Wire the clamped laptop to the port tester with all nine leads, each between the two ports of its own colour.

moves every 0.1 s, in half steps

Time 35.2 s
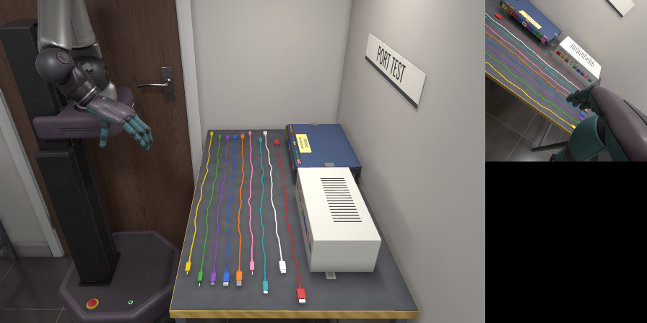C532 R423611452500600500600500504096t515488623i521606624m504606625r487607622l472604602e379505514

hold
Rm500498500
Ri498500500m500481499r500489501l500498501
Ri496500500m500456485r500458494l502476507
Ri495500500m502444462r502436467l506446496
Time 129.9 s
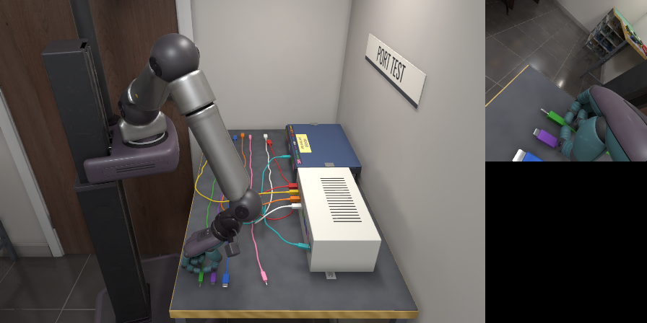C532 R472680406500600500400500501000t517536606i519554609m506544574r490540566l479539559e464552434

Rt501506496i501494495m500500497r500500497l500500497
Rt502508495i502492495
R500496502t501509496i501492496m500500497r500500497
R500484502i501492496m500500497r500500497l501501498
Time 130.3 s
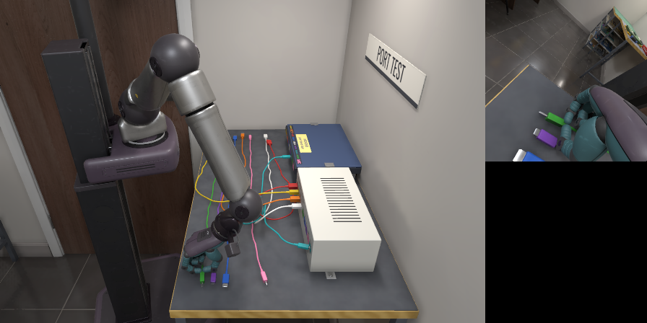C532 R472680406500600500400500501000t518537605i520552606m506544571r490540563l479539557e464552434

R502470504500498500500m500500497l501501498
R509456511500488500500t501509496i502491496m500500497r500500497l501501498
R522450524498476500500m500500497r500500497l500500498
R539452539498460500500t502510495i501490495m500500497l500500498
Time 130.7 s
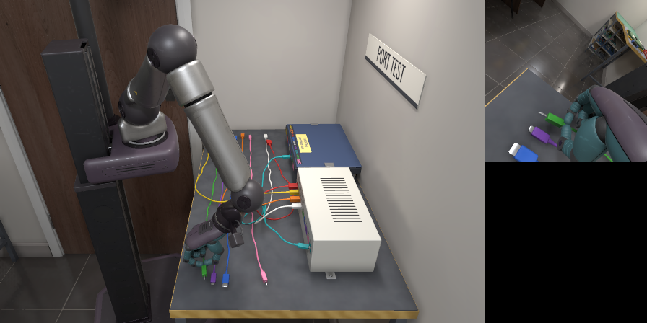C532 R474674407500600500400500495000t517538606i519552607m507544567r490540560l479540554e463547437

R554458552498448500500t502511495i502490494m500500497r500501497l500500498
R563462561498438500500
R567466565498434498500m500501498l500501498
R571470567498430498500
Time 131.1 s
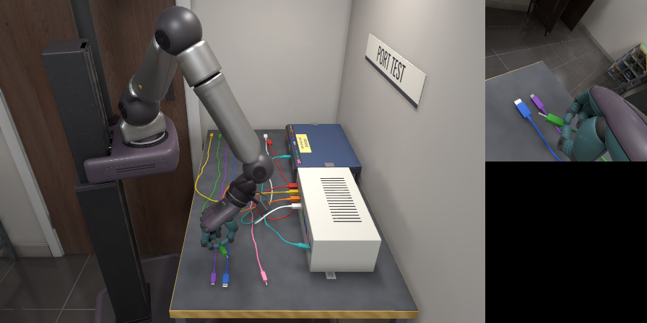C532 R484667417500600499408500461000t517538606i520552608m507544564r490541557l479541552e466541447

R571474567498430498500i502489493m500501498r500501499
R571480567498430498500
R569486565500432498500
R569494565500432498500r499502499
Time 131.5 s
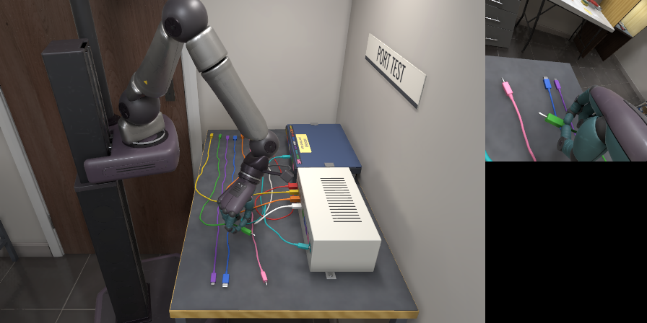C532 R497664428502600499432500426000t517538606i519552608m507545562r490542556l478541551e468536456

R571498565500432498500
R569502565498432498500
R567506561498436498500
R566510553500444498500
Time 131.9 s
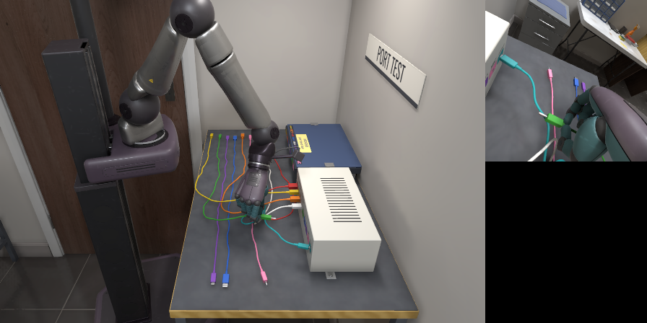C532 R510664439503600499467500405000t517538606i519552608m507545562r490543556l478541551e472536462

R567512541500456498500
R562514525500472498500
R553514512
R532510504
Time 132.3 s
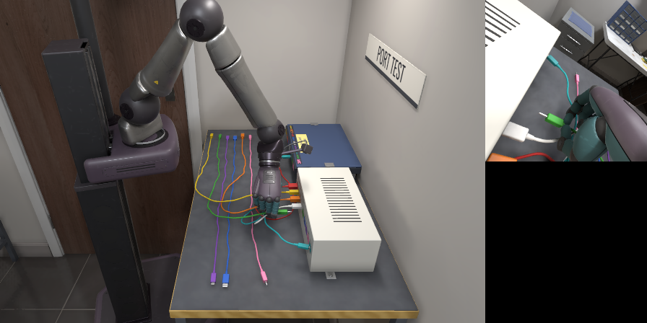C532 R521666445503600499487500401000t517538606i519552608m507545562r490543556l478541551e477539464

hold
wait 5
R498498498
hold
hold
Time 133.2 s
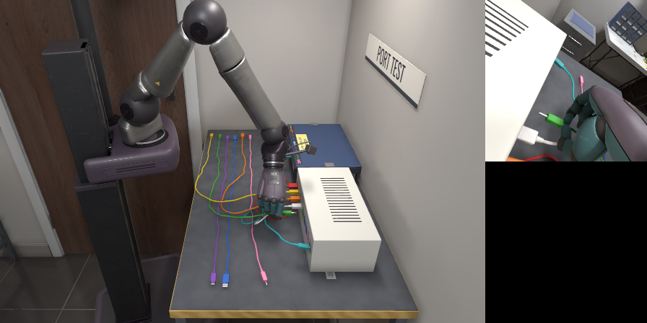C532 R523667445504600499487500401000t517538606i519552608m507545562r490543556l478541551e478540463

hold
R508500499502498502500
R516500499502496504500
R520500498
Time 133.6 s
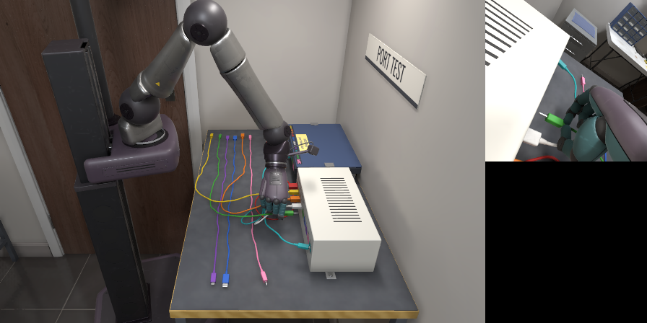C532 R525667444502600500489501401000t517538606i519552608m507545562r490543556l478541551e478540463

R518498499500498502500
R514498499
R512498499
R508500499
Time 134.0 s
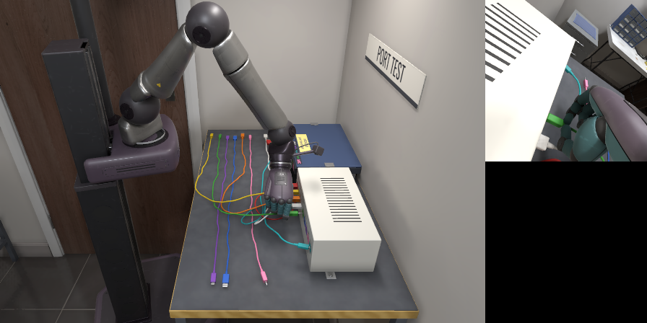C532 R527667444502600500489500401000t517538606i519552608m507545562r490543556l478541551e479542463

hold
hold
hold
R504496502t502514492i503487491m500500501
R510496503t504522486i505481485r500500501l500500501
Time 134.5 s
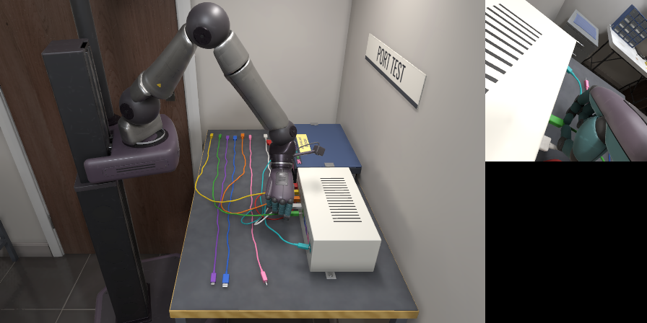C532 R528667444502600500489500401000t517538606i519552608m507545563r490543556l478541551e479542462

R516496505t505525482i506478481
R522498502i506477480
R526498502t505525481r500500499l500500499
R526498502
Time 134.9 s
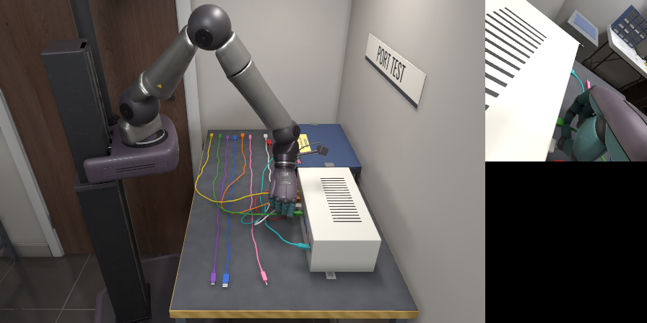C532 R530667444501600500489500401000t517539606i519552608m507545563r490543556l478542551e481543462

R524498502t505525481m500500499
hold
hold
hold
R504498500
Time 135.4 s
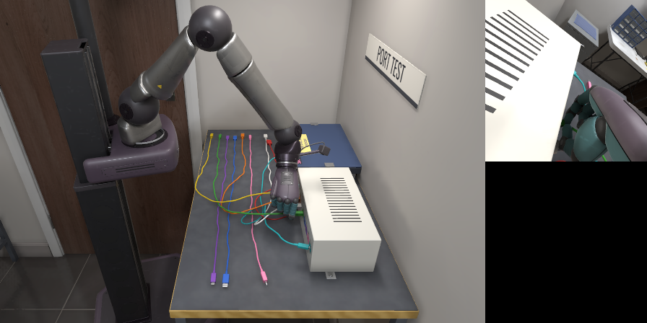C532 R531667444502600500489500401000t515539606i519552608m507545562r490543556l478542551e481544462

R496498500
Rt505518487i504483486m500500502r500499502l501500501
Rt503504496i501498495m500499504r500498507l501498505
Rt502493501i499509499m500499510r500498506l501498508
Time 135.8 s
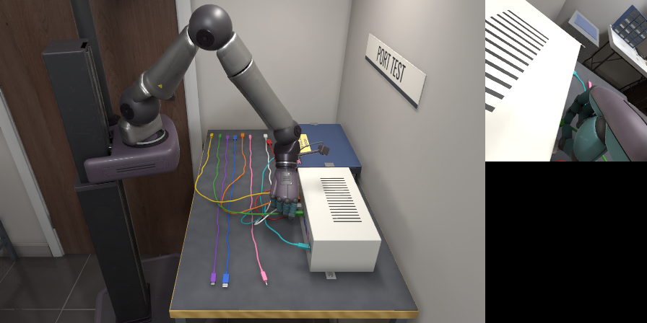C532 R531667444502600500489500401000t516539606i519552608m507544564r490542558l478541552e481543463

Rt502491502i499511500m500499506r500499508
Rt501490503i498511501
R498496498t501493501i499505501m500500502r500499503l500500502
R490482501i500501500m499500504r500500501
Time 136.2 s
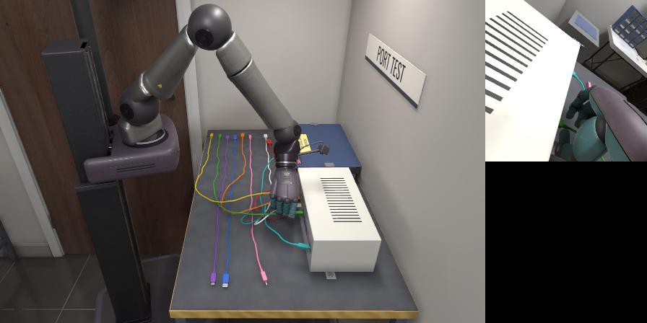C532 R531666444502600500489501401009t517530607i518564608m507543571r490540566l478539559e480543462

R480466498500504500500t501496500i500498500
R467464489500516500500t501500500m500500502
R456474477500532500500t500502499i500499500
R447490466500548500500t500503500
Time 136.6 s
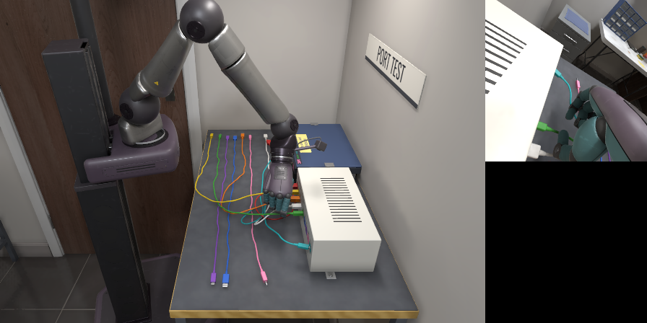C532 R527662443502600500481501402009t518529607i518563608m506543574r490540566l478539560e476539463

R443498458500558502500
R438502455500562502500
R436506453500564502500t500501500
R436508453500566502500
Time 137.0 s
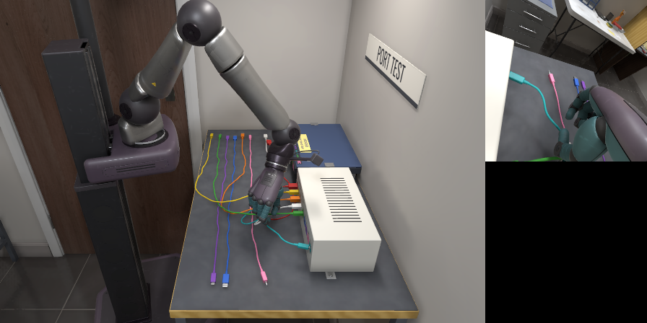C532 R515662434501600499443500418007t518531607i518563608m507543574r490540566l478539560e475540459

R436510451500568502500
R436514453500566500500
R436518453500566500500
R436522453502566500500
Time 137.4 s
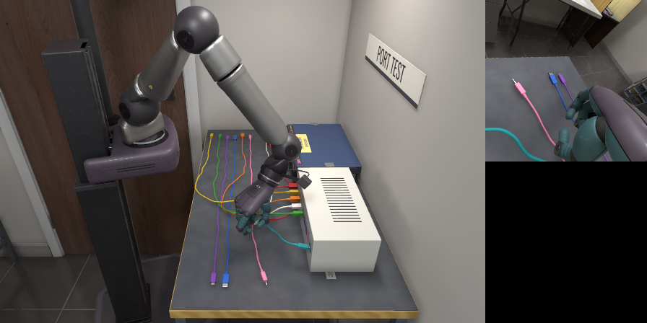C532 R504665426501600499415500447006t518532607i518563608m507543574r490540566l478539560e474542453

R438524451502566502500
R438526453502564502500
R442526454500560500500
R449524462500554500500
